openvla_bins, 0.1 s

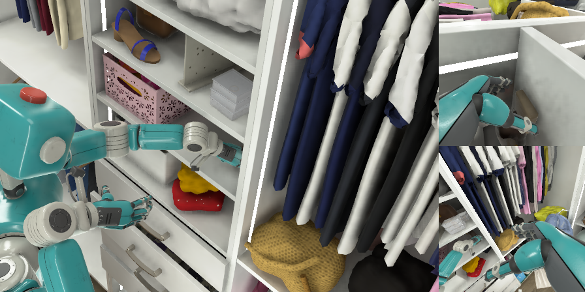R -157 83 957, 9 -31 95, 97 26 -1, 63, tips 10 -8 81, 14 69 82, 3 70 83, -8 70 80, -19 69 68. L 47 44 1475, 28 19 94, -87 -36 33, 63, tips 10 8 81, 14 -69 82, 3 -70 83, -8 -70 80, -19 -69 68. Camera 1057, 8 -73 -68

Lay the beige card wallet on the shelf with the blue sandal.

128 128 128 128 128 128 255 128 128 128 128 128 128 128 128 128 128 128 128 128 128 128 131 126 135 128 128 128 255 128 128 128 128 128 128 128 128 128 128 128 128 128 128 128
